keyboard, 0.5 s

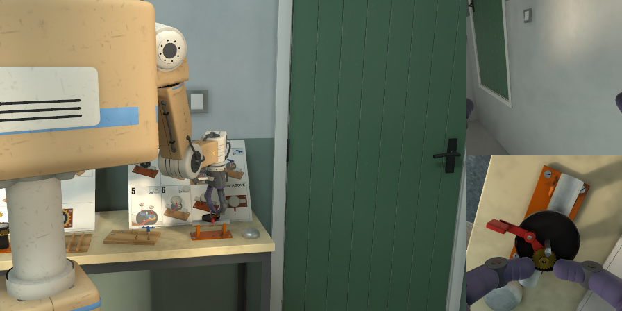R -52 481 1358, 0 100 1, -51 0 86, 14, tips 0 -16 130, 0 15 131. L -784 -64 966, 60 7 80, -80 4 60, 126, tips 0 75 146, 0 -74 147. Base. Camera 553, 0 21 98, 100 -1 0

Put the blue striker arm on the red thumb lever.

R> a79 r22 s6 e7 z4
